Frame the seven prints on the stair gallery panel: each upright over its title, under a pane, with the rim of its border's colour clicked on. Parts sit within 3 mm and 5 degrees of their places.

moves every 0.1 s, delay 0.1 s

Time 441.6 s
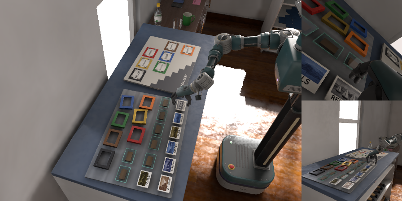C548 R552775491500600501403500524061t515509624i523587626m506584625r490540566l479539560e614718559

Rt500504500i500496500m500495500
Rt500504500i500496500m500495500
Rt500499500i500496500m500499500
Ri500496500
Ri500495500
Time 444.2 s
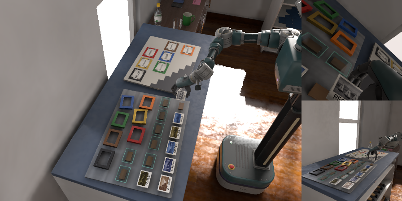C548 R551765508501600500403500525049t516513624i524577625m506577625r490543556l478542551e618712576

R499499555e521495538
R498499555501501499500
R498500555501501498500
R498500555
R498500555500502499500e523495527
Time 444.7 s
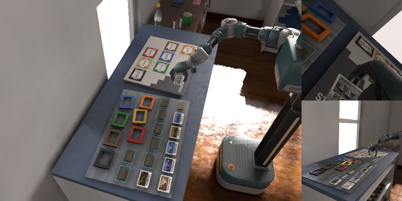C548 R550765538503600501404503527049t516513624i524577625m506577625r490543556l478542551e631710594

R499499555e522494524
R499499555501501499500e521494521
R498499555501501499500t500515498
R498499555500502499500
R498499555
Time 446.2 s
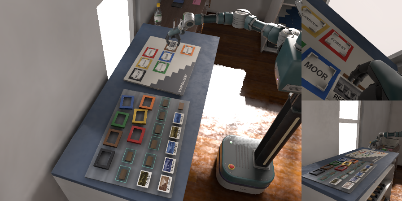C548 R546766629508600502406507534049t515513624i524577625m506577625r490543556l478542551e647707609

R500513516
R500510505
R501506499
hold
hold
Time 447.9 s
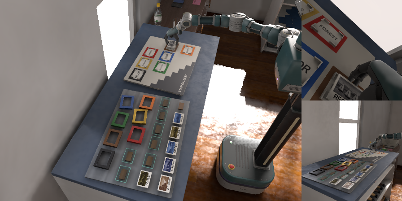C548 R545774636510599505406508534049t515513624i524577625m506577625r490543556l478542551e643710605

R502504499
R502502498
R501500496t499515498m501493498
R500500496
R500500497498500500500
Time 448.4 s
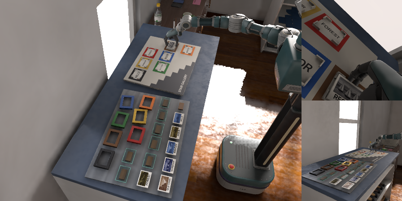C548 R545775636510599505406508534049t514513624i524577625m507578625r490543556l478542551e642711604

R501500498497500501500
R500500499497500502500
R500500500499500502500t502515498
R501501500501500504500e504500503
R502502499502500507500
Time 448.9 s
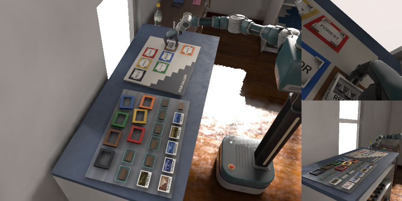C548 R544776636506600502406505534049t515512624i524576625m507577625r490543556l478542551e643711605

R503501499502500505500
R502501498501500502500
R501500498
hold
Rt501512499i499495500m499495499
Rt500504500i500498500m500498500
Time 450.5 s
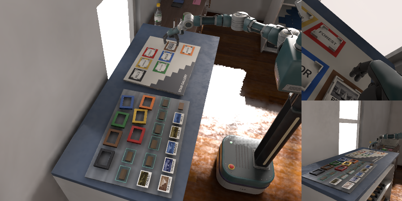C548 R544769632501600503406500534077t515501624i524593625m507592625r490541562l479540556e648708609

R496485453r500499503l500499504
R495492447500499500500i500499500r500500502l500500502e497496498
R495496445500499501500r500500501l500500501e495497497
R495498444e491499494
R496499444499499500500
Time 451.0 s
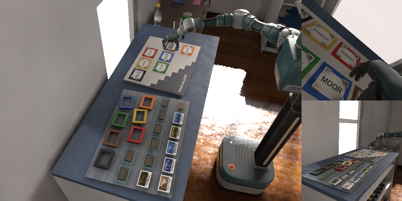C548 R541765605500600503405499532076t515501624i524592625m506592625r490540566l478539559e646706608

R495499445499498500500
R495500445
R495499444500499500500
R495499444500499501500e481501484
R495499445500498501500e479499482
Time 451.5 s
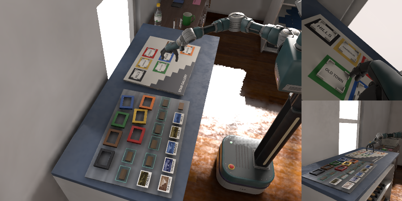C548 R538765575499600502405499530076t515501624i524592625m506592625r490540566l478539559e638708602

R495499445
R495500445500499500500
R495500445500499500500
R495499445
R495499445500498501500e478501470
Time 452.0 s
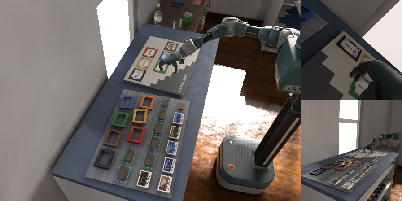C548 R534765546499600502404498528076t515501624i524592625m506592625r490540566l478539559e626709588

R495500445e479500468
R495499445e480501465
R496499445500499501500e481502463
R496500445
R495501445499498500500
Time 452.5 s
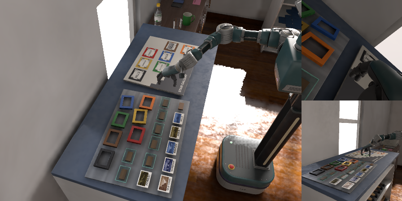C548 R531765517497600502403497525076t515501624i524592625m506592625r490540566l478539559e615710569

R495503448
R497508457500499501500
R498513468
R499514483e498505482
R500511494
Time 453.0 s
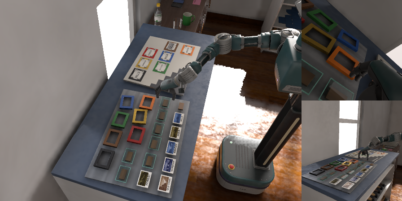C548 R529770497497600501403497524076t515501624i524592625m506592625r490540566l478539559e611713552

R501506500
hold
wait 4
R501499500
hold
R500500500
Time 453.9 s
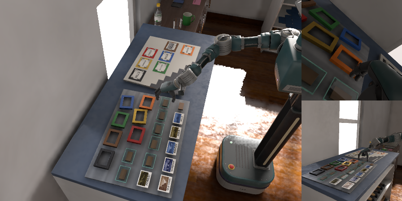C548 R529771497497600501403497524076t515501624i524592625m506592625r490540566l478539559e611714552

hold
R501500499
Rt500503500i500497500m500497500
R501503499t500505500i500495500m500495500
R501508499t500505500i500495500m500495500
R500511499500499500500t500505500i500495500m500495500
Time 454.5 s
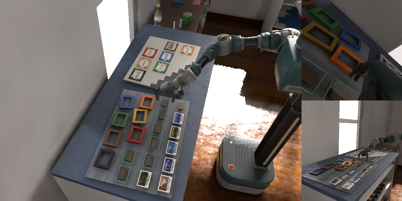C548 R528773497497600501403497524069t515505624i524589625m506589625r490540566l478539559e611715552

R500510500t500505500i500495500m500495500
R501508500t500505500i500495500m500495500
R501505499t500504500i500495500m500495500
R501502499t500504500i500495500m500495500
Rt500504500i500495500m500495500
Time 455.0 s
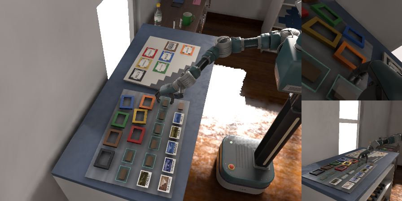C548 R528777497497600501403497523055t515511624i524581625m506581625r490540566l478539559e612717551

Rt500504500i500495500m500495500
Rt500501500i500499500m501500500
Rt501507500i500498500m500498500r500500499l500500499
Rt501513499i500496500m500496499r500500497l501500497
Rt501516498i499494499m500494498
Rt501514498i499493499m500493498r500500497l501501497
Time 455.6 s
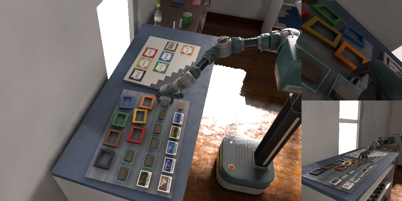C548 R528777497497600501403497523050t515514625i524579626m506579625r490540564l479539558e612717551

Rt501515498i499491499m500491498r500500497l501500498
Rr500500497l500500498
Rt500515498r500500497l500500498
R501495499
R501489501m499492499r500501497l500501498
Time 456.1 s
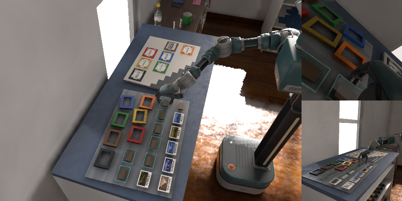C548 R528776497497600501403497523049t515514624i523578625m507578625r490540560l479540554e611716551

R502480507
R503475515
R505477531500501499500t501515498m500492498r499501498l500501498e503487528
R506483544e508488538
R507490552500501499500e512492542
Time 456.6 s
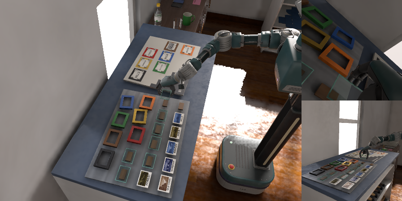C548 R530766510498600501403497524049t515514624i523578626m506578625r490542556l478541551e613711564

R508495554500501499500r500502499
R508498554501501499500
R507500553501501499500
R507500553500501498500e519498532
R507500554500501498500e520495531
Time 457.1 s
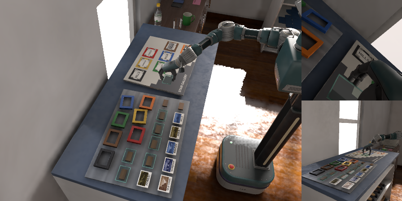C548 R534765539500600501403499526049t515514624i523578626m506578625r490543556l478542551e623709585

R507499554
R508499553501501499500
R508499553500502499500
R507499553500502499500e520497521
R507499554e518494519
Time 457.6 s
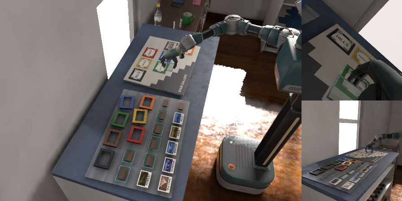C548 R537765569502600502404501528049t515514624i523578626m506578625r490543556l478542551e635708599

R507499553501501499500
R508499553
R507499553500501499500
R507499554
R507499553501501499500
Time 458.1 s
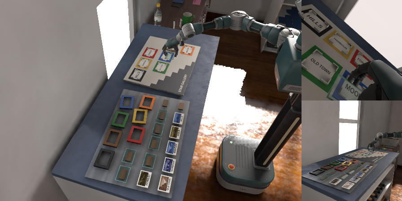C548 R541765599504600502405503530049t515514624i523578626m506578625r490543556l478542551e644707607

R508499553501502499500e508497506
R508500552e504498504
R508501553e502501502
R507505550501501499500
R506511540
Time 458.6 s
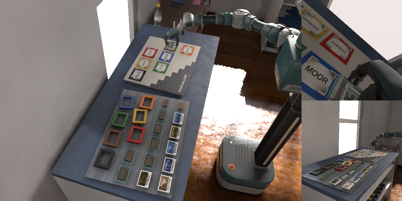C548 R545766629506600503405504532049t515514624i523578626m506578625r490543556l478542551e647706609

R504516526
R503515513
R502511503
R501506498
R501501498
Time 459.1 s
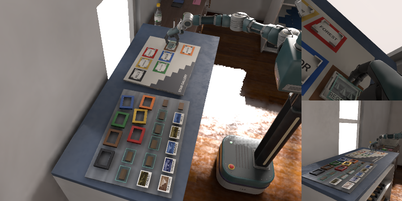C548 R546773636506600503405505532049t515514624i523578626m506578625r490543556l478542551e645710607

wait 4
R502498497
hold
hold
hold
R499502499499500500500
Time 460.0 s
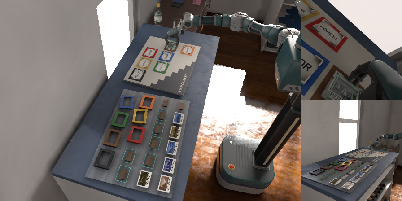C548 R546773636506600503405505532049t515514624i523578626m506578625r490543556l478542551e646710607

R498504498
R499505498
R501503498
R501501497
R501499496500500500500
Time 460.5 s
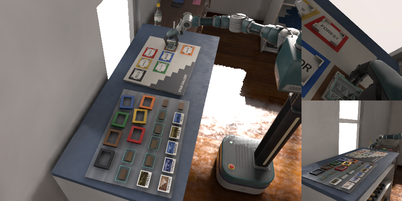C548 R545775636506600502405505532049t515514624i523578626m506578625r490543556l478542551e644711606

R501499497498500500500
R501500498497500501500
R500501499497500502500
R499500500
R500500499500500503500
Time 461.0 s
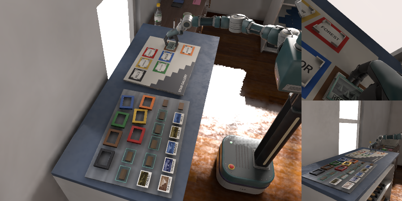C548 R544776636504600498405505532049t515514624i523578626m506578625r490543556l478542551e643712605

R502500499501500504500
R503500499501500503500
hold
hold
hold
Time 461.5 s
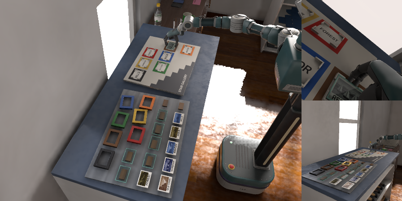C548 R544776636500600499405501532049t515513624i523577626m506577625r490543556l478542551e646712607

hold
hold
R502500499
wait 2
Rt500508499i500496499m500497499
R501499498t500499500i500499500m500499500
Ri500501500m500501500
R501500498t500499500i500502500m500502500
Rt500499500i500503500m500503500
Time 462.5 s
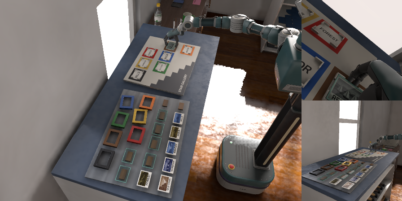C548 R544776636500600499405501532052t515511624i524578625m506578625r490543556l478542551e646713606

R502499498t500498500i500504500m500504500
Rt500493500i500511500m500511500r500498504l500499503
Rt500490500i500516500m500515500
Rt500493500i500516499m500514500r500498507l501498506
Ri500506499m500510500r500500504l500499504
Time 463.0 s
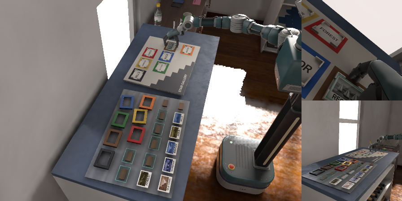C548 R544776636500600499405501532077t515502624i524595625m506593625r490541560l478540554e646713607

R501498499i500498500r500500504l500500502
R501494499l500500502
R501488497m500499501r500500502l501499503
R502480490m500496500r500500502
R503475480500501500500i500499500m500495500e508487508
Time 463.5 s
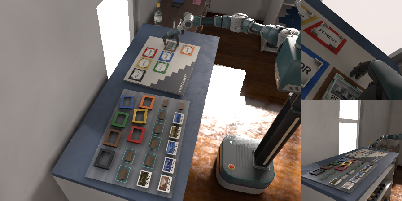C548 R544772635500600499405501532078t515501624i524593625m506596625r490541565l479539559e647711608

R504478466500502500500r500499501e510486509
R504484453500502500500
R504492446501502500500
R505496445501502500500
R505499444500502500500
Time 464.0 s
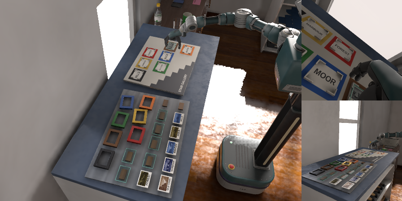C548 R546765611500600500406500535076t515501624i524592625m506593625r490540566l479539560e652706612

R505499444499502500500
R504500443499502500500
R504499444500502500500e486501491
R505499444500502499500e483500489
R505499445500502499500e482503487
